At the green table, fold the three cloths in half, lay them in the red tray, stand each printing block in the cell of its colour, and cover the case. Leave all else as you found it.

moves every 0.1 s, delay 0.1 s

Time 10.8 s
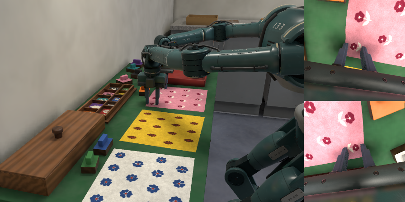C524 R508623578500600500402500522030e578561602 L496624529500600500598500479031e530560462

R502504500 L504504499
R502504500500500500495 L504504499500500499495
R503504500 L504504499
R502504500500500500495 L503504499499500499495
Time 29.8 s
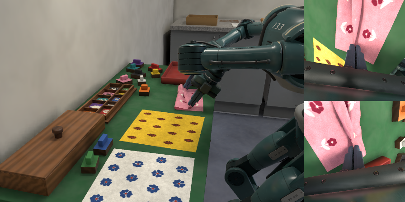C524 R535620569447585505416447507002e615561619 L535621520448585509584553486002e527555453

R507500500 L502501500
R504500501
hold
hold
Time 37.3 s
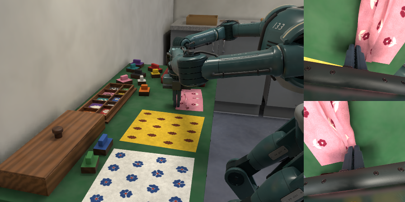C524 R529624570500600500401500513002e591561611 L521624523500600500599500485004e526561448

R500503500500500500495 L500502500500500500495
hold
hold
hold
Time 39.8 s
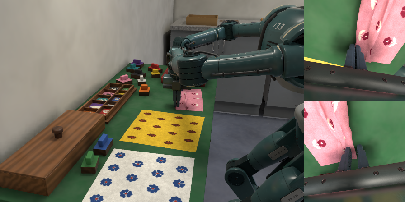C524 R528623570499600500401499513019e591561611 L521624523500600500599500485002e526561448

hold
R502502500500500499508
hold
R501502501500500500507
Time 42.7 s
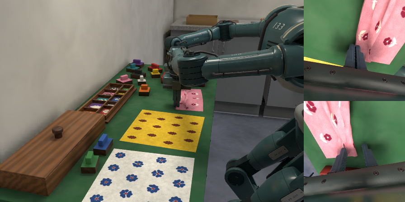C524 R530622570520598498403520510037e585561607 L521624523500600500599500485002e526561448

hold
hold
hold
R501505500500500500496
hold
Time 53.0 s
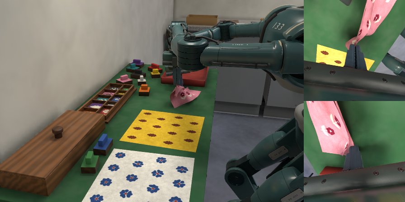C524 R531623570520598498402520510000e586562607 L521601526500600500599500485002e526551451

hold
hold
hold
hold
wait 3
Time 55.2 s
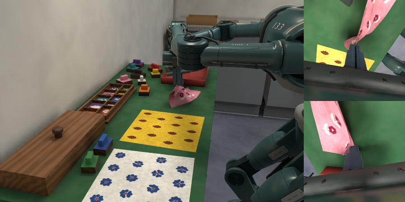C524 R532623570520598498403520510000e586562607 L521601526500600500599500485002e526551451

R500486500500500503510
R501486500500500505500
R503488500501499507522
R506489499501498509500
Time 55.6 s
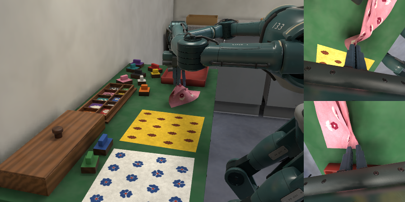C524 R532618570516599498402516510009e588560609 L521601526500600500599500485002e526550451

R509490499501498509512
R511493499500498508500
R510495499500499506500
R506498499500500504500
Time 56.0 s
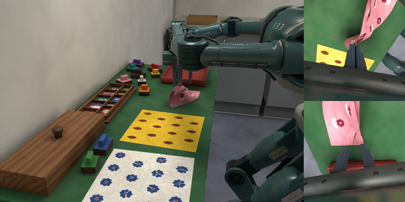C524 R536614570502600500400502507030e595558613 L521601526500600500599500485002e526551451

R502499500
hold
hold
hold
hold
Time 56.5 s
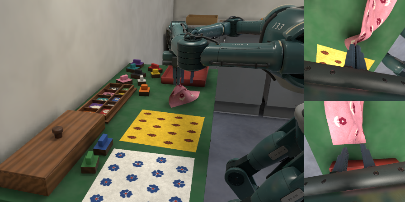C524 R537614570500600500400500507030e598557615 L521601526500600500599500485002e526551451

hold
hold
hold
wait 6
R500501499500503500500
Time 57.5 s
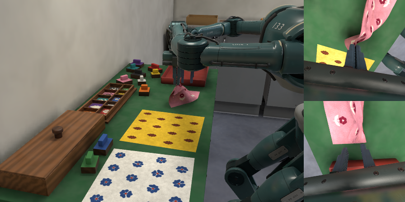C524 R537614570500600500400500507030e597557614 L521601526500600500599500485002e526551451

R499502498500507500500
R499504497500511500500e497498499
R498505497500514500500
R499506498500515500500
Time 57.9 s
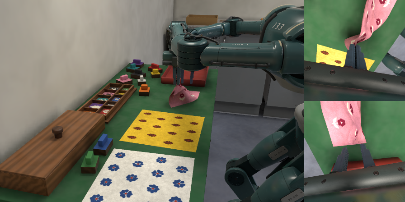C524 R537615569500600500401500516030e597557614 L521601526500600500599500485002e526551451

R499507498500514500500
R500508499500514500500
R500509499500513500500
R500510499500508500500
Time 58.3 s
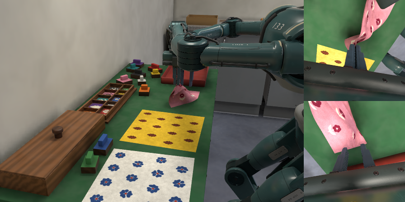C524 R536617568500600500406500534030e596558614 L521601526500600500599500485002e526551451

R500511499500503500500
R500510500
R500508500
R500505500
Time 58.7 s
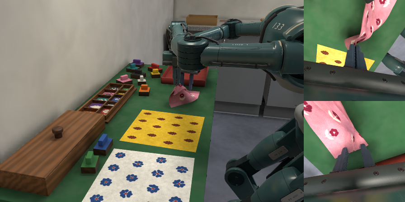C524 R536622568500600500410500544030e596560613 L521601526500600500599500485002e526551451

hold
hold
hold
R500500500500500500494
hold
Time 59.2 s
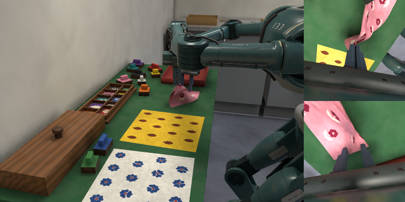C524 R536623568500600500410500543030e596561613 L521601526500600500599500485002e526551451

hold
hold
R500500500500500500495
hold
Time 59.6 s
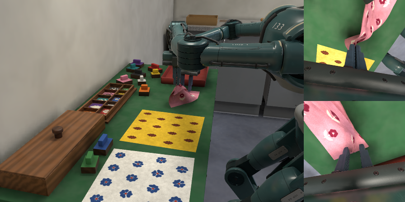C524 R536623568500600500410500543024e596561613 L521601526500600500599500485002e526551451

hold
hold
R500500500500500500495
hold
hold
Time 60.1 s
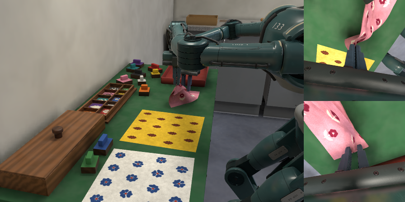C524 R536623568500600500410500543014e596561613 L521601526500600500599500485002e526551451

hold
R500500500500500500495
hold
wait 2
R500500500500500500497
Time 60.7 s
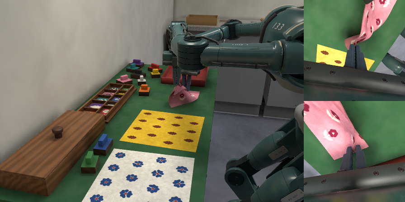C524 R536623568500600500410500543009e596561613 L521601526500600500599500485002e526551451

hold
R500501500500500500505
hold
R500500500500500500495
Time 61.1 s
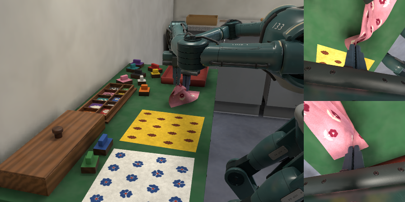C524 R536623568500600500410500543002e596561613 L521601526500600500599500485002e526551451

hold
hold
hold
hold
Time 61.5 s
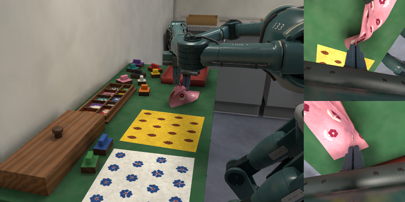C524 R536623568500600500410500543002e596561613 L521601526500600500599500485002e526551451

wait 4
R500499500 L503496500500501500500e500495501
R500497500500499500500 L506491499500502500500e499490499
R500496500500498500500 L509488498500502501500e498490499
R500495501500497500500 L510488497500502500500e499495498
R499493501500497500500 L512486497500503500500
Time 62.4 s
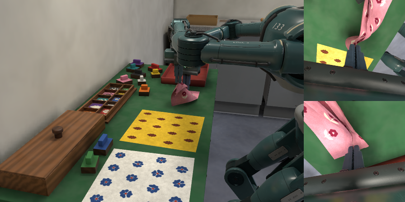C524 R536622568500600500410500543002e596561613 L522598526500600500599500484002e526548451

R500495500500497500500 L515489496499504500500
R499495500500497500500 L518492496499504500500
R499494501500496500500 L521495495500503499500
R499495502500496499500 L526499492
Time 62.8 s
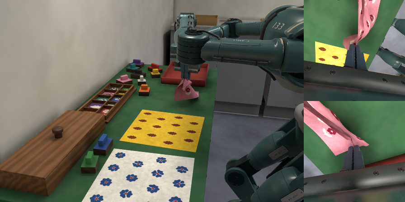C524 R536620568500600500408500538002e596559613 L529593525500600500598500478002e525546450

R500496502500496500500 L528502489500501500500
R499496501500496500500 L525503489
R499496501500496500500 L518504491
R498497501500497500500 L506506494
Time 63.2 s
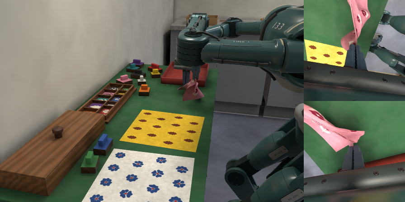C524 R536618569500600500405500533002e596558614 L540593521499600500597501477002e525547448

R497498501500497500500 L496509496
R496498502500497500500 L489512498
R496498501500497500500 L485515499
R496498501500497500500 L482517500
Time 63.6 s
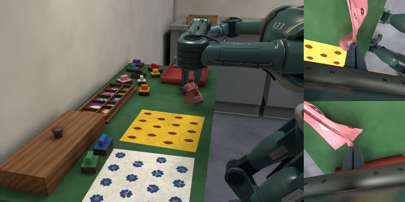C524 R535617570500600500404500528002e595558613 L540597519500600500597500477002e525549446

R496498501500497500500 L481518500
R496498502 L482518499
R496498502500499500500 L482518499
R496498502500499500500 L482518500
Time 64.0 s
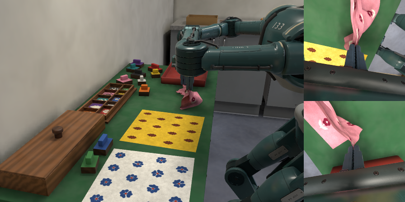C524 R533616570500600500403500525002e594558613 L532604519500600500597500477002e525553444

R496498502 L482518500e500504498
R496498502 L483518501
R496498502 L483517501
R496499501 L485516501
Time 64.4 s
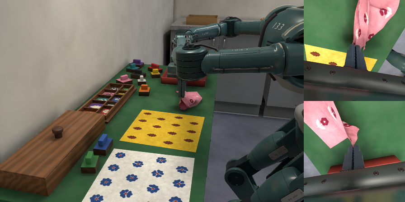C524 R531615571500600500403500524002e594558613 L525612518500600500597500477002e525555444

R496499501 L486515501
R496499501 L487513501
R496499501 L489511501
R496500501 L491509501
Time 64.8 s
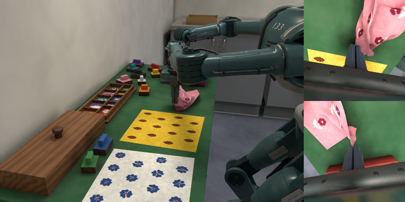C524 R530614572500600500403500524002e593558612 L518618519500600500597500477002e525558444

R497500501 L493508501
L495504501
hold
L500500500
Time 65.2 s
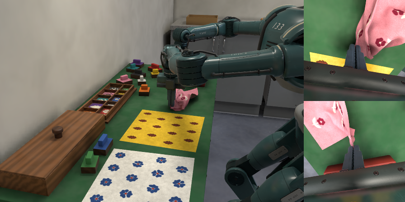C524 R528614572500600500403500524002e592558612 L515621519500600500597500477002e526560445

R500500500
hold
hold
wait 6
L500500500500500500515
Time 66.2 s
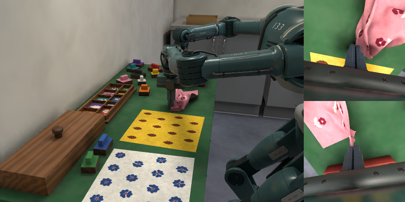C524 R528614572500600500403500524002e592558612 L515621519500600500597500477002e526560445

L500500500500500500506
L500499500500500500507
hold
L500497500500500500518
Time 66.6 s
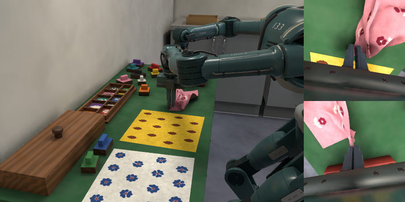C524 R528614572500600500403500524002e592558612 L515621519500600500597500477011e526560445

L500495500
L501492500500500500507
L503486499
L506481498
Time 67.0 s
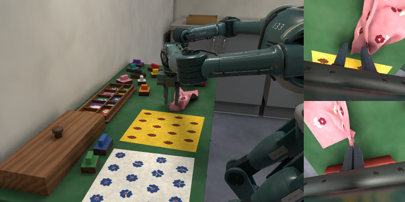C524 R528614572500600500403500524002e592558612 L516619519500600500597500477031e525559445

L510481498
L513486497500500500503
L515491497
L514494498
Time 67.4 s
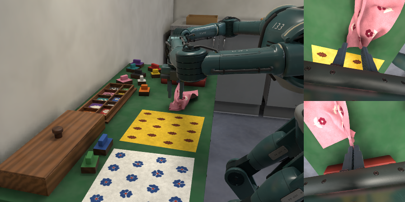C524 R528614572500600500403500524002e592558612 L520612518500600500597500477034e525556443

L510497499
hold
hold
hold
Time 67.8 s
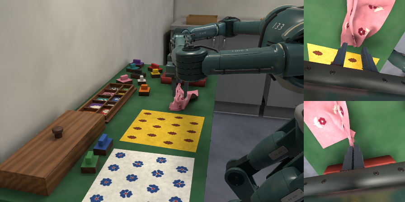C524 R528614572500600500403500524002e592558612 L524611518500600500597500477034e525556443

L500502500500496500500
L500504499500491500500
L499508498500487500500e500501498
L499510498500485500500
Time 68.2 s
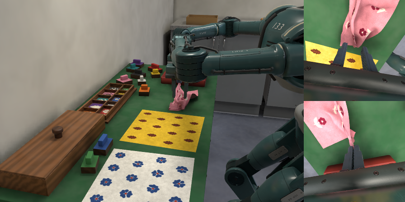C524 R528614572500600500403500524002e592558612 L523612517500600500599500485034e525556443

L499510498500484500500
L500511499500486499500
L500512499500491500500
L500514500500496500500
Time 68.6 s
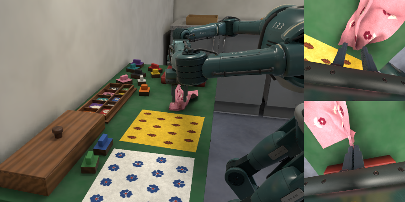C524 R528614572500600500403500524002e592557612 L523616517500600500600500504034e525558442

L500514500
L500511500
L501506500
hold
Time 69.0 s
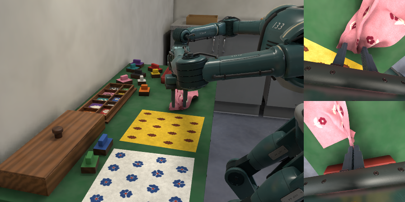C524 R528614572500600500403500524002e592557612 L523621517500600500600500508034e525561442

hold
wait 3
L500500500500499500493
hold
L499500500500500500500
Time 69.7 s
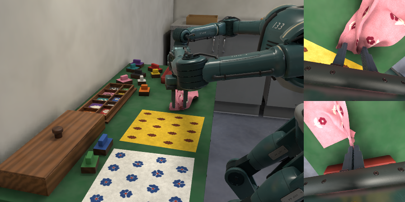C524 R528614572500600500403500524002e592557612 L523622517500600500600500508031e525561442

hold
L500500500
L500500500500500500493
hold
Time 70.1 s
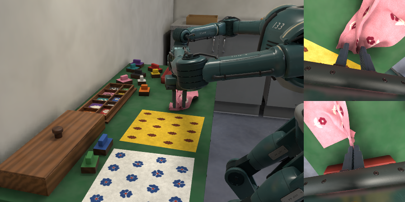C524 R528614572500600500403500524002e592557612 L523622517500600500600500508027e525561442

L500501500500500500494
hold
hold
L500500500500500500494
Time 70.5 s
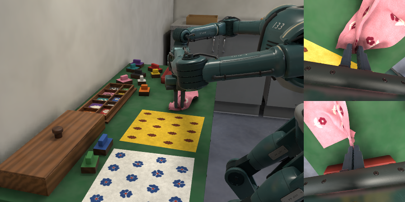C524 R528614572500600500403500524002e592557612 L523622517500600500600500508014e525561442

hold
hold
hold
L500500500500500500495
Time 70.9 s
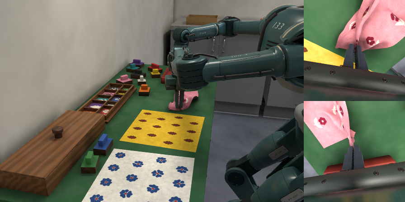C524 R528614572500600500403500524002e592557612 L523622517500600500600500508006e525561442

hold
hold
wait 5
R502496500500500501500 L500494501500502501500
R505492500501500502500 L499488501500505502500
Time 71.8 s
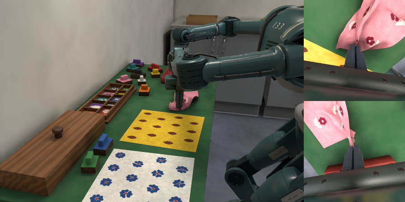C524 R528614572500600500403500524002e592557612 L523622517500600500600500508002e525561442

R507488501501500502500 L499482501500507502500
R508486500501500502500 L499478500501509503500
R508483500501500503500 L499474501501511503500
R510480500501500504500 L500471501500511504500
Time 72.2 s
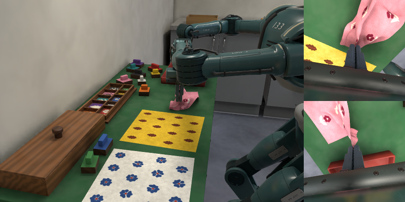C524 R531609572497600501403496524002e595556613 L523614517496600501600504497002e525558442

R510477501501500504500 L500469501500509504500e498478500
R509475501501500504500e512490506 L501468501500507504500
R508475500501499503500 L502470500500505503500
R507474500501499503500 L504471501501504503500
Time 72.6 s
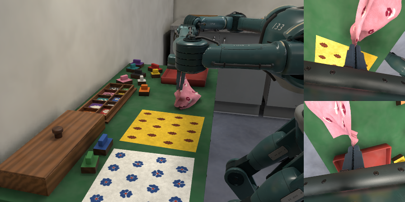C524 R535599572490599503403490524002e599553616 L523600518491600502598509484002e524549441

R507476500500500503500 L505474500500503503500
R507475500500500503500 L505474500500503504500
R507475501501500503500 L505474500500503504500
R507474501501500503500 L505472500501503503500
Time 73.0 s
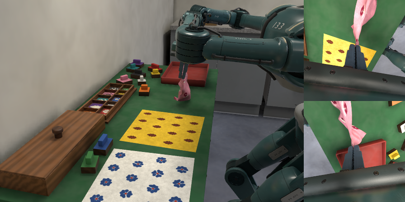C524 R538589572486599503404485523002e603549617 L525589518486599503597515480002e524543442

R507473500501500503500 L506471499501502503500
R508471500501500503500 L507470499501501504500
R508470500501500504500 L507470499500501504500
R508471500501500504500 L508470499500501504500
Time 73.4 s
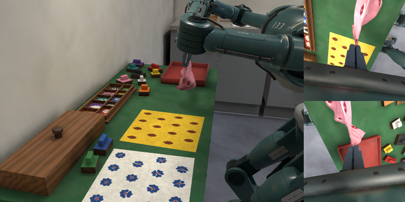C524 R542577572481598505405480523002e605545618 L528577517481598505595520478002e525536442

R507473500501500503500 L507473499501500504500e505477500
R506477499501500503500 L506477499501500503500e507472498
R505481499 L505482499500500502500
R503485500501500502500e502492500 L504486499500500502500
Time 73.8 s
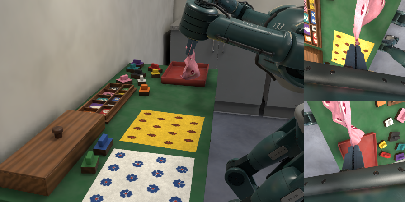C524 R544567572477597506406476523002e606542618 L530567517476597506594524477002e527527442

R501491500 L502492500
L501497500
L500500500
hold
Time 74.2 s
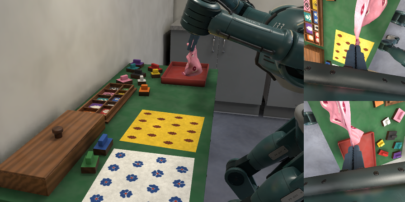C524 R545563572475597506406474523002e607539618 L532563517475597506594526477002e528523442

hold
hold
hold
hold
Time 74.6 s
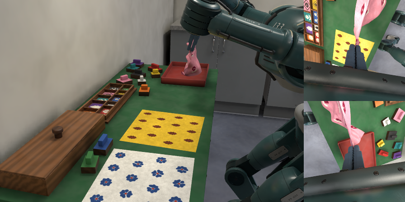C524 R545563572475597506406474523002e607539618 L532563517475597506594526477002e528523442

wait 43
R496503501500500499500 L496503501500500499500
R492506502499500498500 L491506502
R488509503499500498500 L487508503500500498500
R486509504499500498500 L487509504500500497500
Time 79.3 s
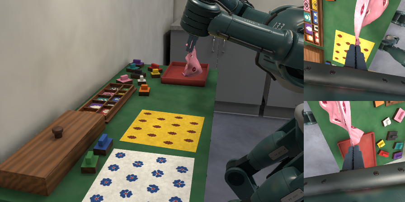C524 R544564572476597506406476523002e606540618 L530564517476597506594525478002e527525442

R484511504500500497500 L485511504499500497500
R483514504500500497500 L483514504499500497500
R481516505499500497500 L480516505499500496500
R479517505499500496500 L479517506499500496500
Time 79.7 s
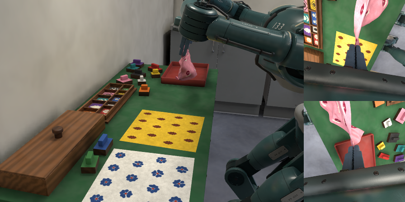C524 R537569574481598505405480523002e601541616 L523569519480598504595520477002e527528443

R478519505499500496500 L479519506499500496500
R478521505499500496500 L479521506499500496500
R478521506499500495500 L478521506499500495500
R477522506499500495500 L477521506499500495500
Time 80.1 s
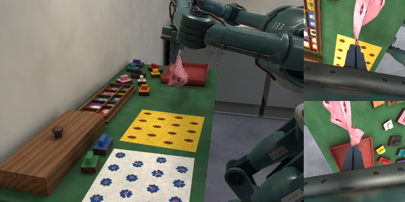C524 R528577576487599503404486524002e595544614 L515577521487599503596514477002e526534445

R478521506499500495500 L478522505499500495500
R481521505498500495500 L480522505499500495500
R485520504498500495500 L485520504499500495500
R489520503499500496500 L489519503499500496500e502508507
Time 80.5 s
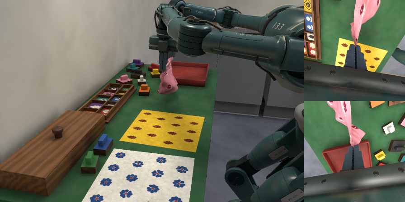C524 R520585578494600502403494524002e588547610 L506585523494600501597506477002e526540450

R496520501500500497500 L496519501500501497500e500507505
R502520499 L502520499
R510520497500500499500 L510521498500500499500
R516521496 L516522496
